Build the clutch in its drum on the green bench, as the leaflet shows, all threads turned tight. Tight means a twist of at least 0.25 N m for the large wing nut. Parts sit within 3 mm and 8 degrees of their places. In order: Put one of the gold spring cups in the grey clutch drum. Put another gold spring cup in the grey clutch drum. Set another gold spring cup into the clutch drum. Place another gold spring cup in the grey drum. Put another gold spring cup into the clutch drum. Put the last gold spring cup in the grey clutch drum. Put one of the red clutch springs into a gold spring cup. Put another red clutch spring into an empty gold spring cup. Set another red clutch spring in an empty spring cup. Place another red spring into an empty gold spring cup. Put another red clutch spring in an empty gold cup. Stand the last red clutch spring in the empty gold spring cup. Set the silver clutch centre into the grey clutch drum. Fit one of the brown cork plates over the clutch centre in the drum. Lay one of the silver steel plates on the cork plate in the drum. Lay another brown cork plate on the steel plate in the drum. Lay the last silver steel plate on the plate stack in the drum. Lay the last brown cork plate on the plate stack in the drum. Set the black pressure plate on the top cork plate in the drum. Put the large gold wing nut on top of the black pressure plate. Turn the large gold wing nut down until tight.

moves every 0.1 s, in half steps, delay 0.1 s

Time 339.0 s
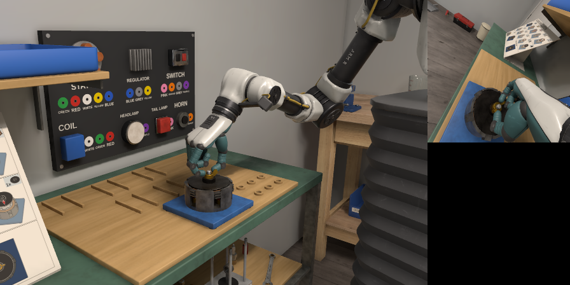C516 R497579456499600500418499443009t517530606i518564608m506543575r490541566l479539560e577552518

R502498498500538500500
R502498498500536500500t503501500
R502498500500536500500
R504498499500538500500
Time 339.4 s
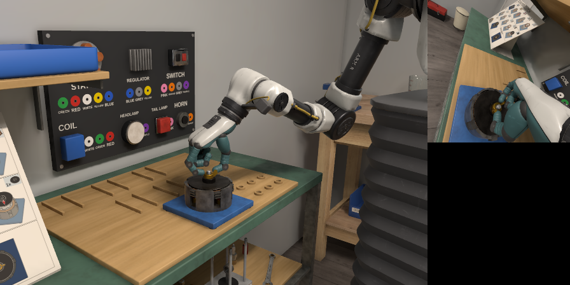C516 R497579456500600500405500468009t517530607i518564608m506543575r490541566l479539560e582557507

R504498497502538500500
R504498497502534500500t503502500
R504498497500522500500
Ri500498499
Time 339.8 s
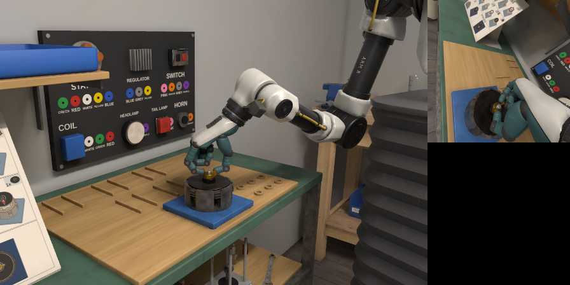C516 R497579457500600500400500491008t517530607i518564608m506543575r490541566l479539560e585560498

Rt504502499
hold
R502498498500502500500i500497499
R502498498500516500500
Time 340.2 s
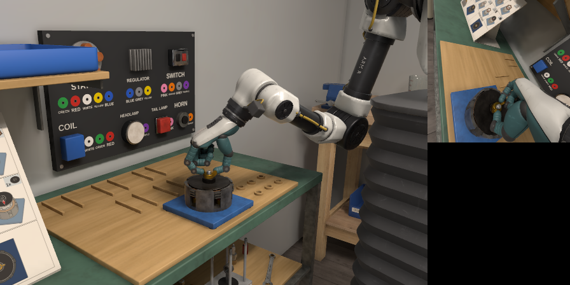C516 R497579457500600500400500492008t517530607i518564608m506543575r490541566l479539560e585560497

R502498498500530500500t504502499i500497499
R504498497502536500500
R504498497502538500500
R502498498500538500500t504502499
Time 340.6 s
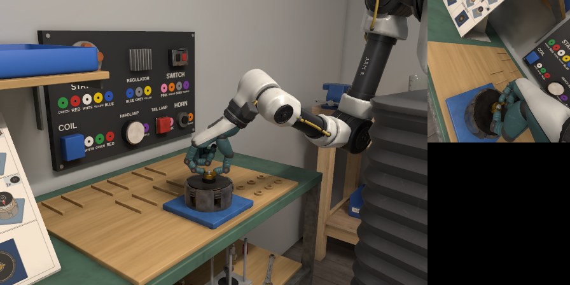C516 R497579457500600500401500516009t517530607i518564608m506543575r490541566l479539560e587561488

R502498498500538500500
R504498497500540500500i500497499
R504498497500536500500
R502498498500524502500
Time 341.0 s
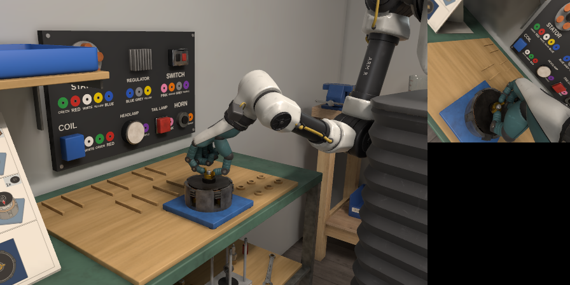C516 R497579457500600500409500541009t517530607i518564608m506543575r490541566l479539560e586560480

Rt505503499
R502498498500502500500i500496499
hold
R502498498500504500500
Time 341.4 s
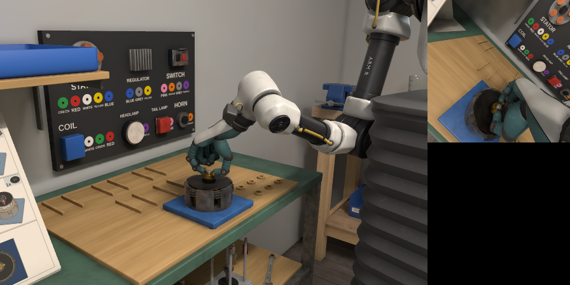C516 R497579457500600500411500545009t517530606i518564608m506543575r490541566l479539560e586560479

R502498498500516500500
R504498497500528500500t505504499
R504498497500536500500
R504498497502538500500
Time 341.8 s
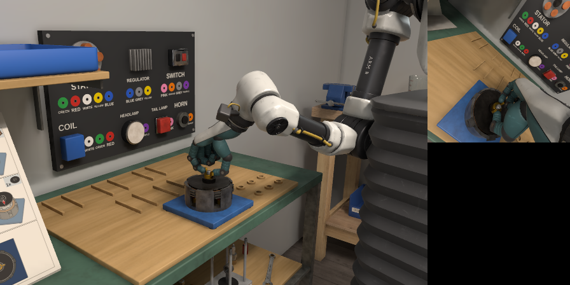C516 R497579457499600500420500559009t517530607i518564608m506543575r490541566l479539560e585560475

R504498497502536500500
R502498498500538500500t505504498i500496498
R502498498500538500500
R504498497500534500500
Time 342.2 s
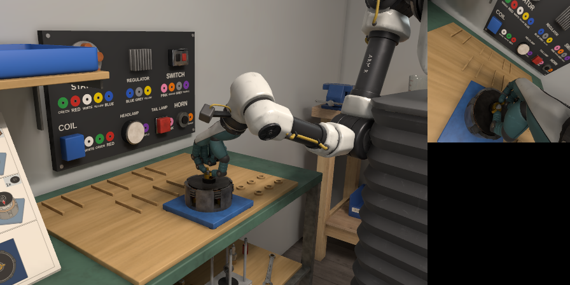C516 R497579456500600500438500578009t517530607i518564608m506543575r490541566l479539560e581558470

R502498498500522500500
R502498498500510500500
Rt506505498
Ri500495498
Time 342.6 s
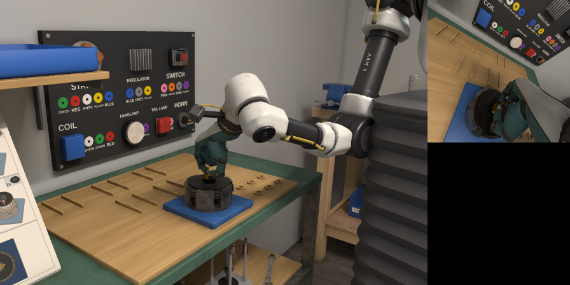C516 R497579456500600500445500584009t517530606i518564608m506543575r490541566l479539560e579557468

R502498498500500500500
R502498498500490500500
R502496498500480500500
R502494498500474500500t506505498
R500488498500474500500
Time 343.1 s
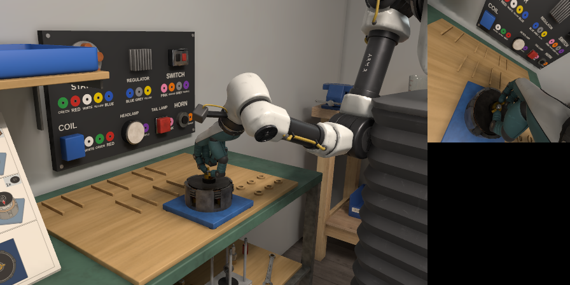C516 R498579456500600500437500578008t519530606i518564608m506543575r490541566l479539560e582558470

R500480498500484502500
R500472498500494502500t502504498
R500464498i500497499
R500462498i500502501
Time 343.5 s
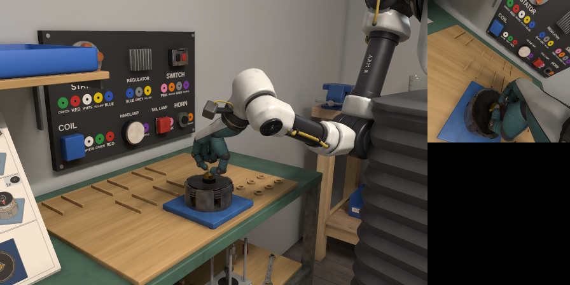C516 R498575456499600500430500571004t521533606i518560606m506543574r490541566l479539560e581558471

R502476500t497498501i499503501
Rt496496502
R502496500i500502501
hold
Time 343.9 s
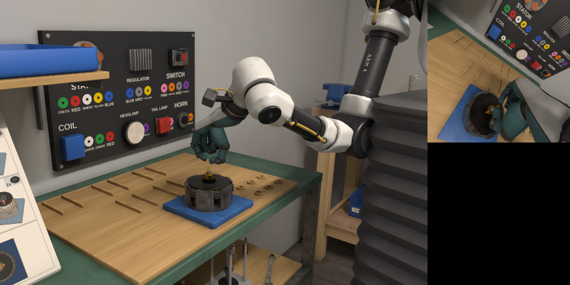C516 R497571456500600500430500571006t519532606i518563607m506543575r490541566l479539560e580558470

R502496500
R502486500
R502476500
R502474498
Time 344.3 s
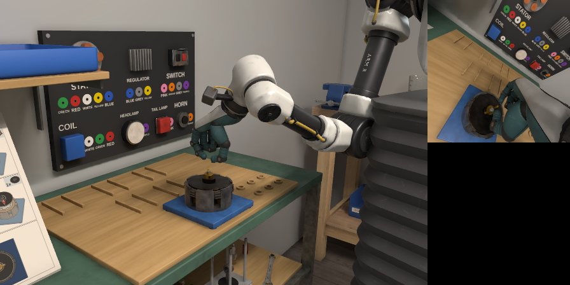C516 R497569456500600500430500571008t518531607i518564608m506543575r490541566l479539560e579557470

R502476498
hold
R502492500
hold
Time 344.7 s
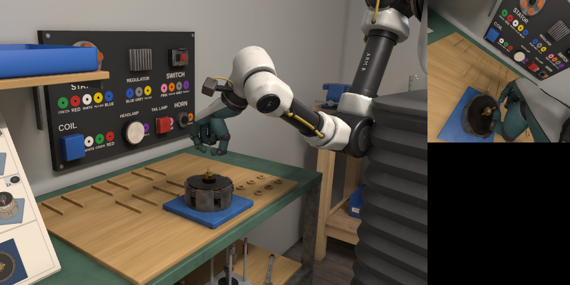C516 R497566456500600500430500571008t518531607i518564608m506543575r490541566l479539560e578557469

hold
R502486500
R502476500
R502474498
R504478497
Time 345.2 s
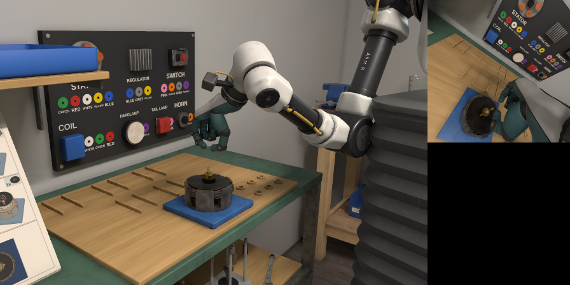C516 R497563456500600500430500571008t518531607i518564608m506543575r490541566l479539560e577556468

R504484497
R502492500
hold
hold
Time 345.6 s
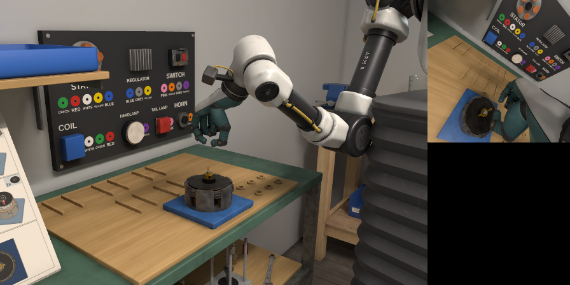C516 R497561456500600500430500571008t518531607i518564608m506543575r490541566l479539560e576556467

R502486500
R504476497
R504472497
R502478500
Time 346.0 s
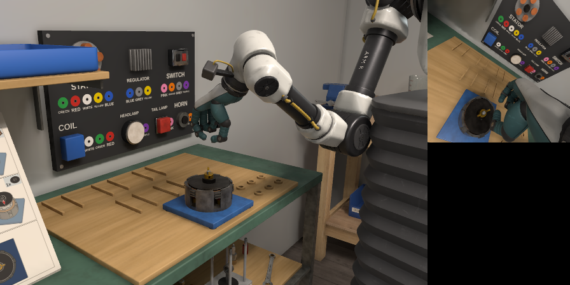C516 R498558456500600500430500571008t518531607i518564608m506543575r490541566l479539560e575555466

R502484500
hold
hold
hold
R502488500
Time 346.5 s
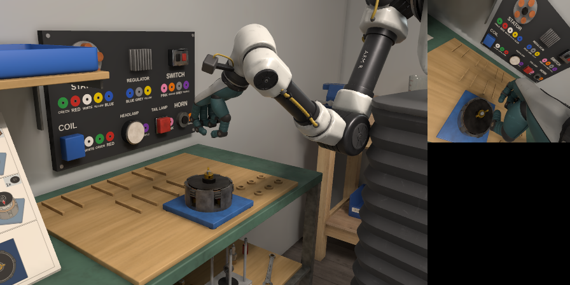C516 R497556456500600500430500571008t518531607i518564608m506543575r490541566l479539560e574554466

R502478498
R502480498
R502488498
hold
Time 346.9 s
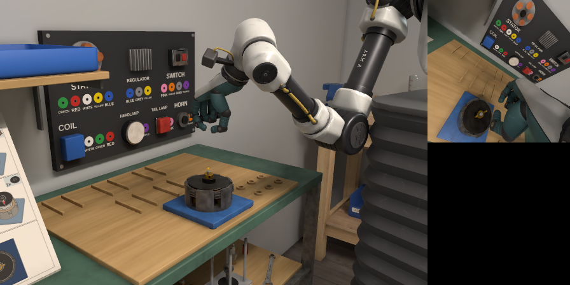C516 R497553456500600500430500571008t518531607i518564608m506543575r490541566l479539560e572554465

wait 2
R504494499500500502500
R504492497
hold
R502496498
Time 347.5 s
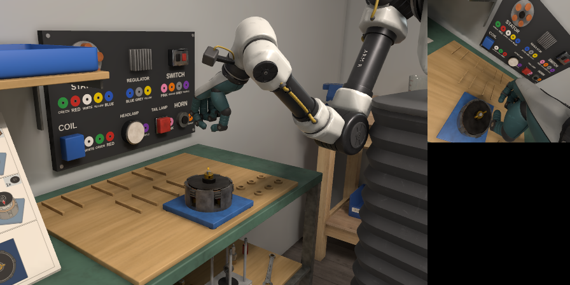C516 R497553456499600500430499571008t518531607i518564608m506543575r490541566l479539560e572553464

R502496500
hold
hold
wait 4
R504500499500490500500
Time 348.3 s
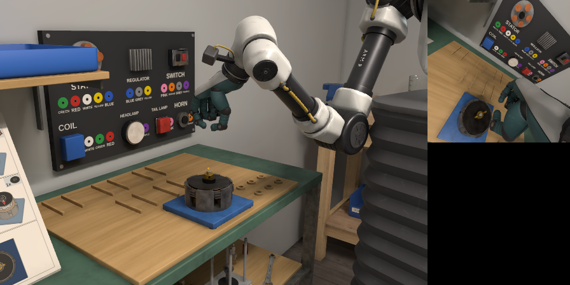C516 R497552456499600500430499571008t518531607i518564608m506543575r490541566l479539560e572553464

R504502499500478500500
R504504499500470500500
R502504500500464502500
R502506500500462502500
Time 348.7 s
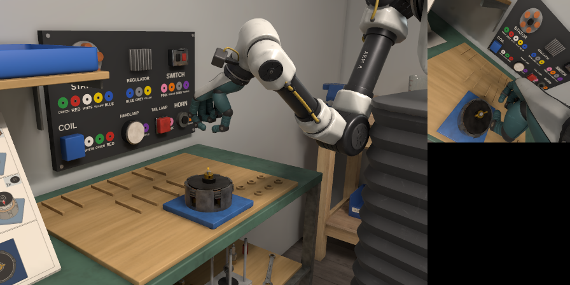C516 R497554456499600500417499555008t518531607i518564608m506543575r490541566l479539560e575556469

R502506498500462500500
R502506498500462500500
R502506500500462500500
R504506499500462500500
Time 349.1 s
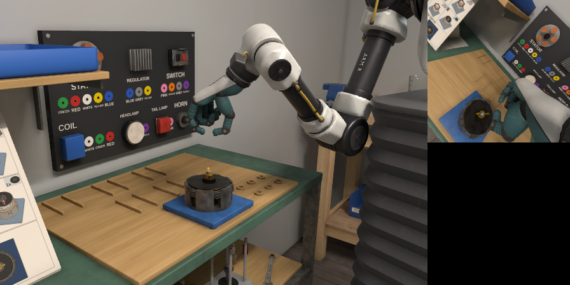C516 R497556456499600500404499529008t518531607i518564608m506543575r490541566l479539560e577558477

R504506497500462500500
R502506498500462500500
R502506500500462500500
R502506498500462500500
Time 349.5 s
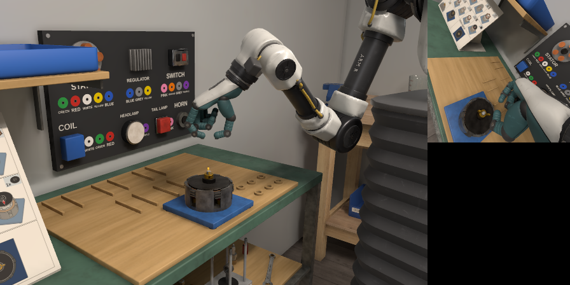C516 R497558456499600500400499501008t518531607i518564608m506543575r490541566l479539560e576558489

R502506498498462500500
R502506498498462500500
R502506498500462500500
R502508498500462500500
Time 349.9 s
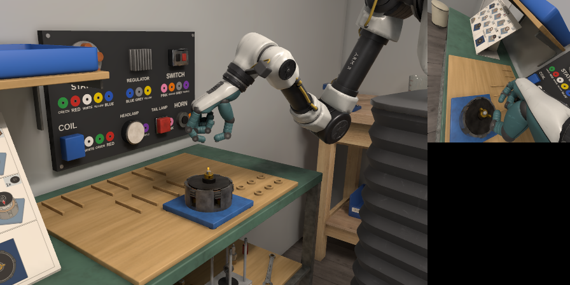C516 R497560456499600500404499473008t518531607i518564608m506543575r490541566l479539560e574555504

R502508498500460500500
R502506498498462500500
R502506498498462500500
R502506498500462500500
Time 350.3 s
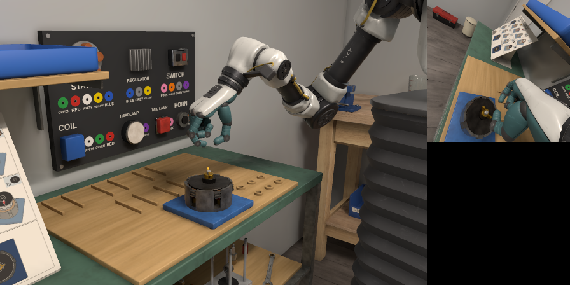C516 R497562456499600499416499446008t518531607i518564608m506543575r490541566l479539560e570547521

R500506498500462500500
R499506496500462500500
R500506498500462500500
R500508498500462500500
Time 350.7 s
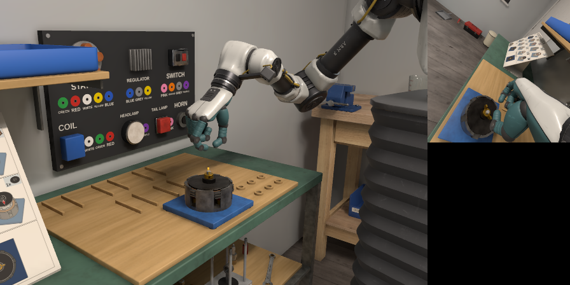C516 R497564456500600500434500425008t518531607i518564608m506543575r490541566l479539560e565538531

R500506498498462500500
R501506496498462500500
R501506496500462500500
R499506496500462500500
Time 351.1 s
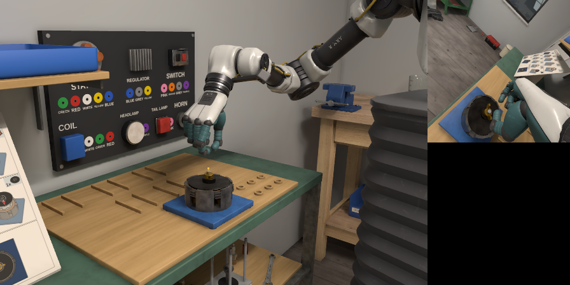C516 R497566456500600499458499409008t518531607i518564608m506543575r490541566l479539560e561532534

R500506498500460500500
R500504498500460500500
R502506498500462500500
R502506498500462500500
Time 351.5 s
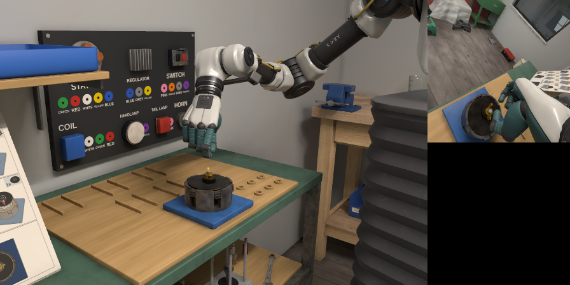C516 R497568456500600499486499401008t518531607i518564608m506543575r490541566l479539560e557532532

R502506498502462500500
R502506498502462500500
R501506496500462500500
R500506498500462500500
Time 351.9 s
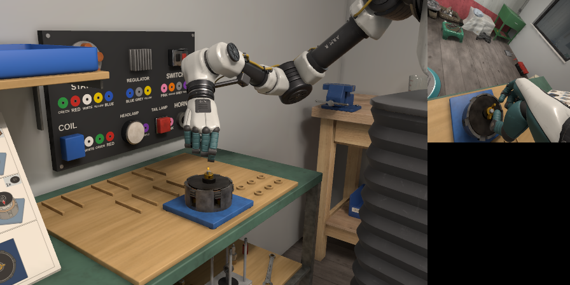C516 R497570455500600500515500401008t518531607i518564608m506543575r490541566l479539560e554535524

R500506498500462500500
R502506498500460500500
R502504498502462500500
R502504500502462502500
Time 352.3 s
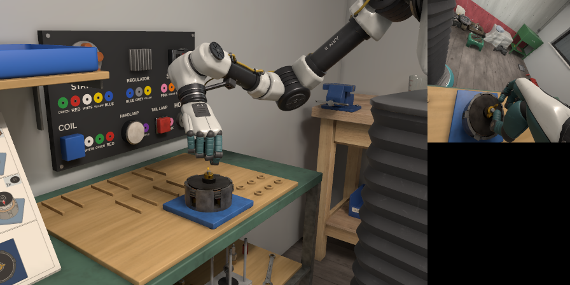C516 R497572455501600500543500410008t518531607i518564608m506543575r490541566l479539560e551538514

R502506500500462502500
R502506498500466500500
R502504498502470500500
R502504500502480500500
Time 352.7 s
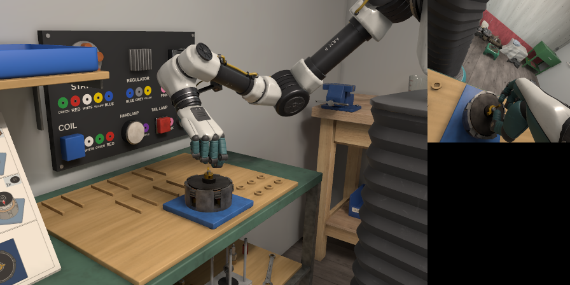C516 R497574455500600500564500423008t518531607i518564608m506543575r490541566l479539560e548539505

R502506500500490500500
R502502500500496500500
hold
hold
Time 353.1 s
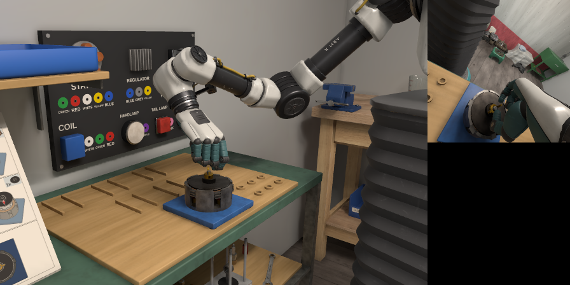C516 R497575455500600500568500427008t518531607i518564608m506543575r490541566l479539560e548539503

hold
R502506500
R500514500500502502500
R502516500
R502514500500502502500
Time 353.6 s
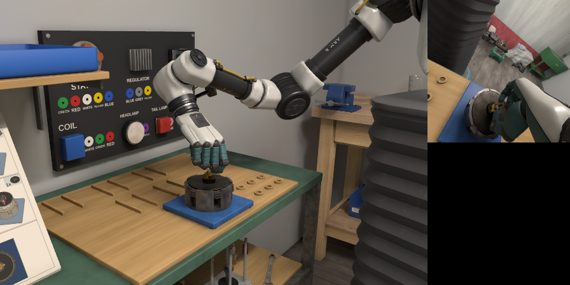C516 R497577455500600500567500426008t518531607i518564608m506543575r490541566l479539560e549540503

R502508500500514500500
R502500500500528500500
R502496502500532500500
R502496500500534500500
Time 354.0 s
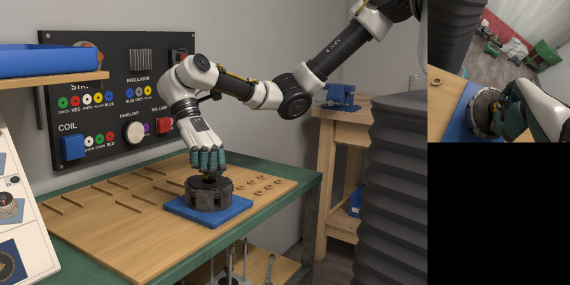C516 R496579455500600500555500416008t517530607i518564608m506543575r490541566l479539560e551540508

R502496500500534500500
R502496500500534500500i499499499
R500496498500534502500t504500499
R500496498500534502500t506500499
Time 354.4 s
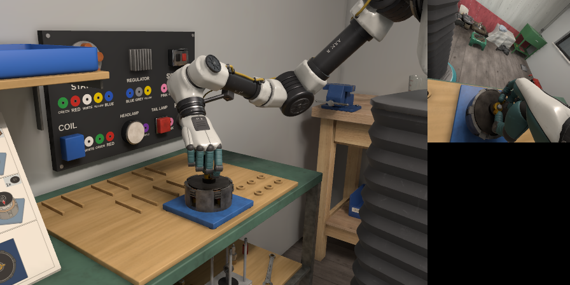C516 R497579456500600501533501405009t513530607i518565608m506543575r490541566l479539560e554540515

R500496498498536500500t507500499
R498496498498534500500t508500499i499498499
R500496498500522500500
Rt509501499
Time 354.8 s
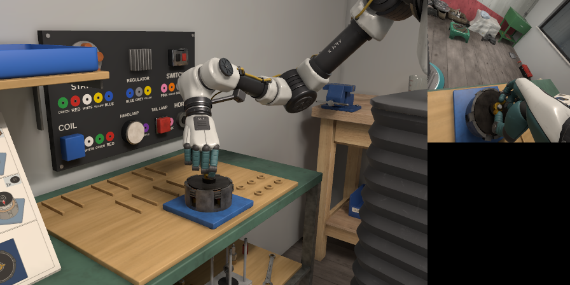C516 R497579456500600500512500401009t514530606i518564608m506543575r490541566l479539560e557539521

Ri499498499
Rt510501499
Rt510501499i499498499
Rt511502499
